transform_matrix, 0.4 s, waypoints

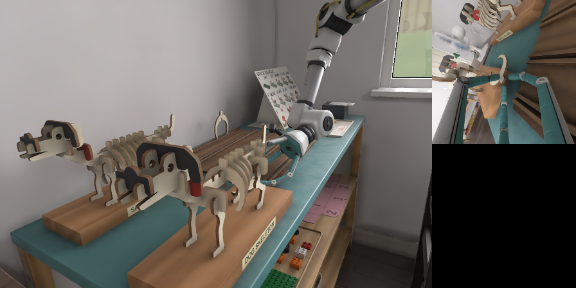R 415 -242 31, 72 60 -34, -27 -22 -94, 23, tips 0 -18 200, 16 9 200, -16 9 200. Base. Camera 471 459 342, 6 -95 -29, -100 -4 -5
matrix: 0.642 -0.267 0.718 0.415 -0.766 -0.216 0.605 -0.242 -0.007 -0.939 -0.343 0.031; gripper: 0.023; thumb: 0.000 -0.018 0.200; index: 0.016 0.009 0.200; middle: -0.016 0.009 0.200
base: 0.000 0.000 0.000

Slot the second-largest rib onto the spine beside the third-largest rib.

matrix: 0.642 -0.277 0.715 0.416 -0.766 -0.228 0.601 -0.241 -0.003 -0.934 -0.358 0.031; gripper: 0.022
